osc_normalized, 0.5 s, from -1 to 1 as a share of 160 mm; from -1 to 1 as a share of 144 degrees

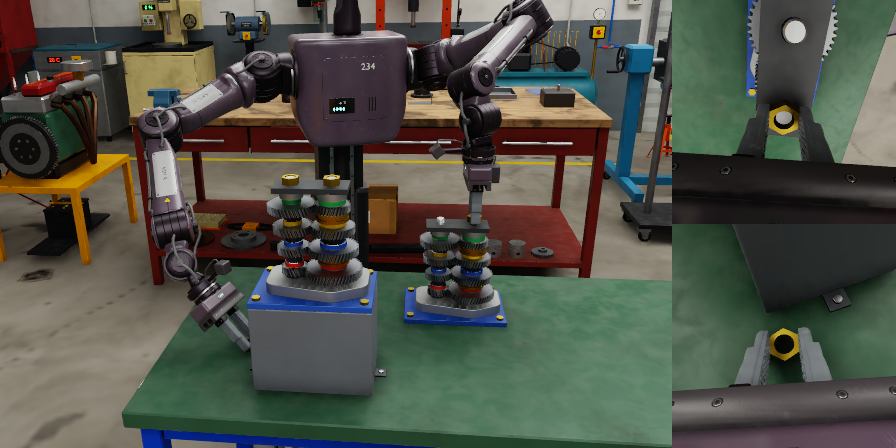R 568 -321 18, 39 59 -70, 84 -54 0, 26. L 514 177 227, 0 0 -100, -96 27 0, 26. Base. Camera 1747 -346 719, -92 16 -36, 18 98 -2

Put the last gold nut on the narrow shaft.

[0.000, 0.000, 0.000, 0.000, 0.000, 0.000, 1.00, -0.002, 0.000, -0.001, 0.002, -0.001, -0.220, 1.00, 0.000, 0.000, 0.000]
